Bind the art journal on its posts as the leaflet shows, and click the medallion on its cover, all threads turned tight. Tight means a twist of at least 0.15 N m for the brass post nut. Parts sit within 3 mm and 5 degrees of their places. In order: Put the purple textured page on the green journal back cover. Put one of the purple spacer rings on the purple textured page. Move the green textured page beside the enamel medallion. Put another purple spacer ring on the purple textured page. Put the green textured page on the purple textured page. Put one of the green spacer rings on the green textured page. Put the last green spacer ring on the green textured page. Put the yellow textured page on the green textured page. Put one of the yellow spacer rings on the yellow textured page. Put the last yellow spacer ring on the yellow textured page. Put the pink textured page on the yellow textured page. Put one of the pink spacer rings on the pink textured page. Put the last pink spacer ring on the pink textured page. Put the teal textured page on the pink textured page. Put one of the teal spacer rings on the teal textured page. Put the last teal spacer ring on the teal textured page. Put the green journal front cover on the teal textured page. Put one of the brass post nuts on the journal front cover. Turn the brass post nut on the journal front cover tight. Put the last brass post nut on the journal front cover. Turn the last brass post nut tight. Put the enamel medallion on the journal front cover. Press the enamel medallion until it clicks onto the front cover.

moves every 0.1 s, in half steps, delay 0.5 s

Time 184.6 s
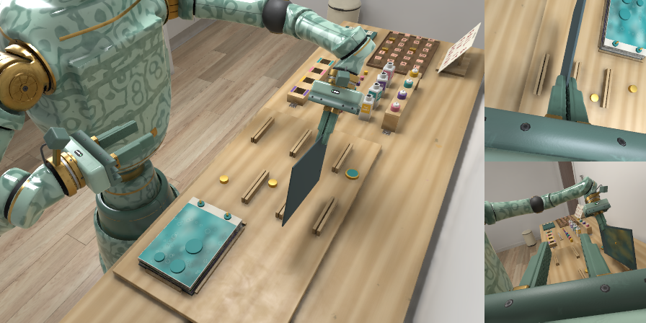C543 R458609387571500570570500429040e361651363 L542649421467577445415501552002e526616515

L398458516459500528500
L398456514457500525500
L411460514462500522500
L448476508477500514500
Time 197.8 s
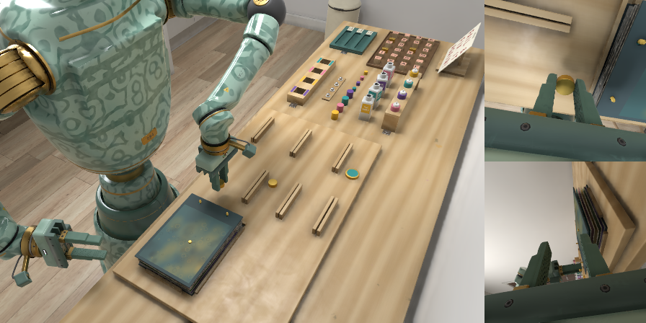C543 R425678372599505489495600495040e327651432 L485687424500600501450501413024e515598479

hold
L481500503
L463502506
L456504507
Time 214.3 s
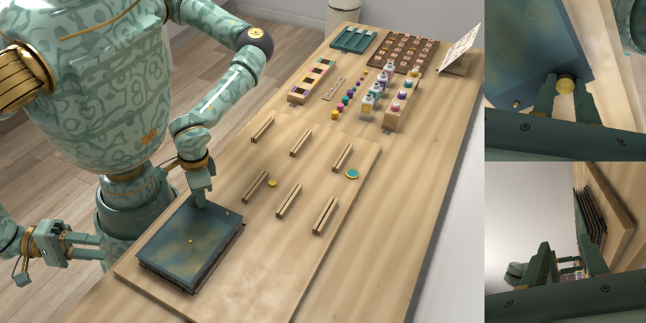C543 R425678372599505489495600495040e327651432 L473688412500600500478500598024e510617473

L502500500500612500500
L502500500500612500500
L502500500500612500500
L502500500500612502500
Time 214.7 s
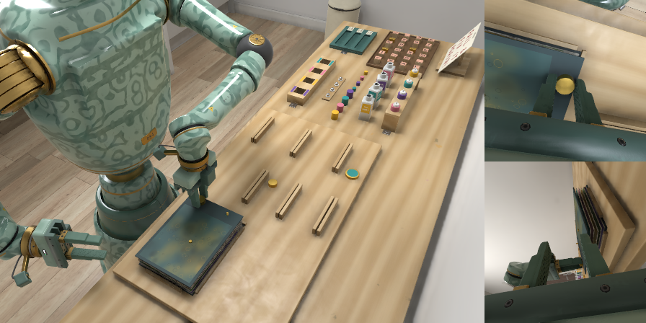C543 R425678372599505489495600495040e327651432 L473688412500600500559500581024e509622474

L502500500500612502500
L500500500498586500500
L500500500500540500500
L500500500500510500500
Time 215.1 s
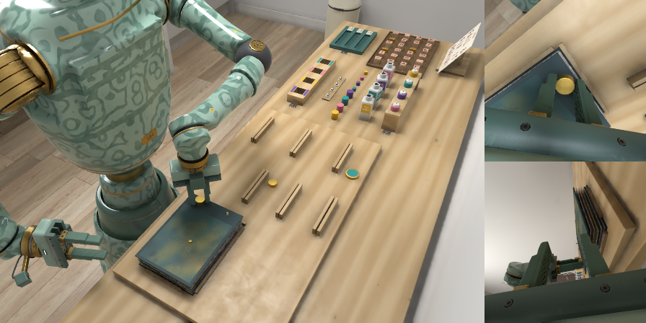C543 R425678372599505489495600495040e327651432 L473688413500600500600500508024e508626475

hold
hold
L500500500500500500513
hold
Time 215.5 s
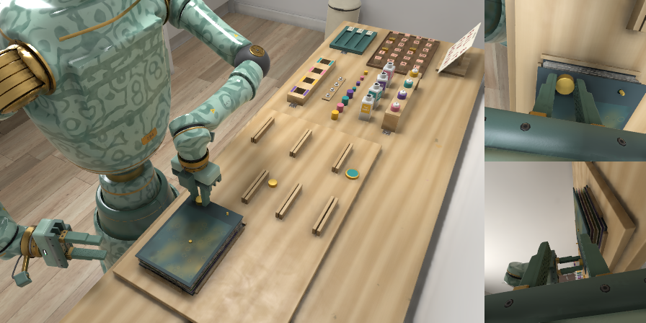C543 R425678372599505489495600495040e327651432 L473688413500600500580500441024e507630476

hold
hold
L500498502500474500500
L500498502500428500500
L500498500500398500500
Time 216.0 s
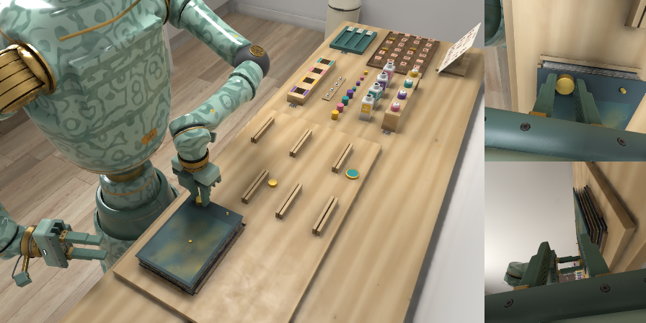C543 R425678372599505489495600495040e327652432 L473688413500600500580500440026e507630476

L500500500500390500500
L500500500500388500500
L500498500500388500500
L500498500500388500500
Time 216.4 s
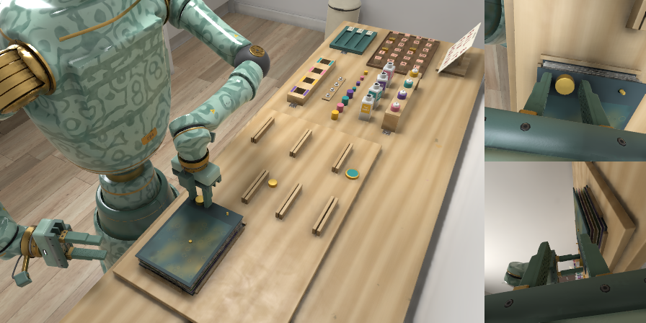C543 R425678372599505489495600495040e327652432 L473688413500600500585500447037e507630476

L498500500500388500500
L498498502500388498500
L500498502502388500500
L500498500500388500500
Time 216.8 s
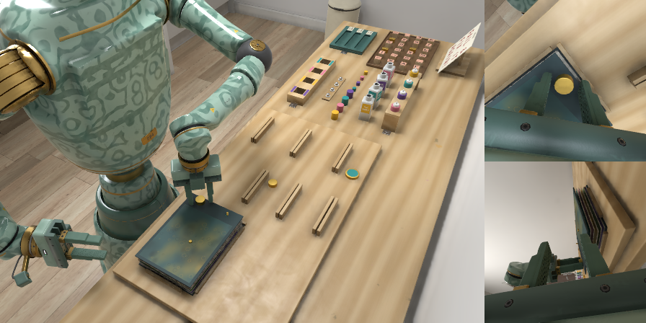C543 R425678372599505489495600495040e327652432 L473688413500600500597500525037e509626475

L500500500500390500500
L500500500500390500500
L500498500500388500500
L500498500502388500500
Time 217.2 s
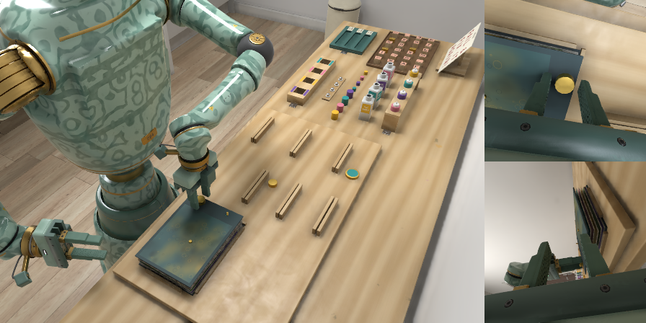C543 R425678372599505489495600495040e327652432 L473688413500600500534500594037e510619474

L500498500502388500500
L500498500500388500500
L498498502500388500500
L500500500500388500500
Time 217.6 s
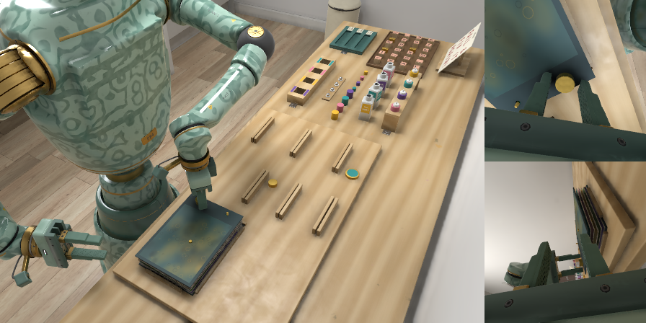C543 R425678372599505489495600495040e327652432 L473688412500600499452501587037e510614472

L500500500500388500500
L500498500500388500500
L500498500500390500500
L500498500500390500500
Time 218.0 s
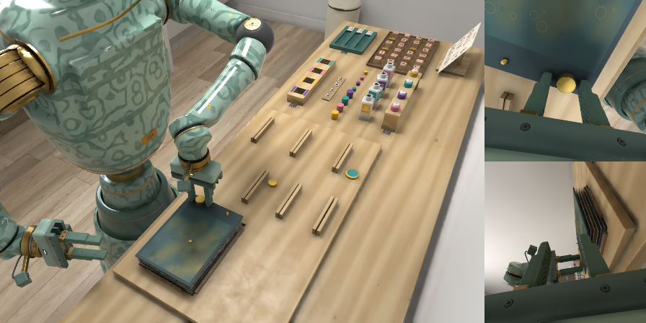C543 R425678372599505489495600495040e327652432 L474688412500600500405500530037e509610471

L500498502500388500500
L498500502500388500500
L498500500500388500500
L500498498500414500481
